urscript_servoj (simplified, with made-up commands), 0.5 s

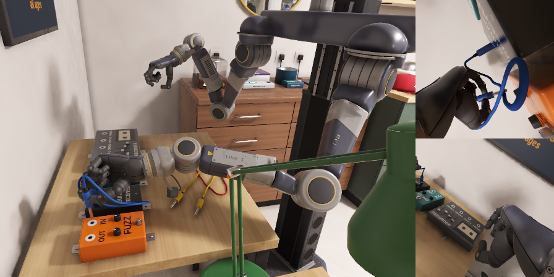R joints 85 34 -31 125 62 -98 -5, 384 -376 206, 31 14 -94, 95 -5 31, 14, tips 17 26 106, 17 67 108, 6 43 74, -10 40 66, -22 39 60. L joints 12 42 -55 70 -27 -31 -22, 720 53 111, 88 42 -21, -43 90 0, 2, tips 16 -34 107, 21 -56 109, 7 -45 62, -10 -43 56, -22 -42 51. Torso joints 533. Base. Camera 760 566 475, -50 -76 -42, -85 53 6
right: servoj([1.4855, 0.5977, -0.5482, 2.1855, 1.0835, -1.7096, -0.0804])
right: rq_move(218)
right: set_thumb([0.017, 0.026, 0.106])
right: set_index([0.017, 0.067, 0.108])
right: set_middle([0.006, 0.043, 0.074])
right: set_ring([-0.010, 0.040, 0.066])
right: set_little([-0.022, 0.039, 0.060])
left: servoj([0.2037, 0.7352, -0.9596, 1.2141, -0.4697, -0.5349, -0.3764])
left: rq_move(251)
left: set_thumb([0.016, -0.034, 0.107])
left: set_index([0.021, -0.056, 0.109])
left: set_middle([0.007, -0.045, 0.062])
left: set_ring([-0.010, -0.043, 0.056])
left: set_little([-0.022, -0.042, 0.051])
set_torso([0.533])
set_base([0.000, 0.000, 0.0000])

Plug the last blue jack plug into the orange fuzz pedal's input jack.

right: servoj([1.1787, 0.4596, -0.7804, 2.0714, 0.6716, -1.2375, -0.0949])
right: set_thumb([0.017, 0.027, 0.106])
right: set_index([0.017, 0.068, 0.108])
right: set_little([-0.021, 0.039, 0.060])
left: servoj([0.2380, 0.7496, -0.9537, 1.2517, -0.3188, -0.5207, -0.3787])
left: rq_move(255)
left: set_thumb([0.019, -0.043, 0.102])
left: set_index([0.021, -0.045, 0.103])
left: set_middle([0.007, -0.044, 0.062])
left: set_ring([-0.011, -0.043, 0.056])
set_base([0.000, 0.000, 0.0006])
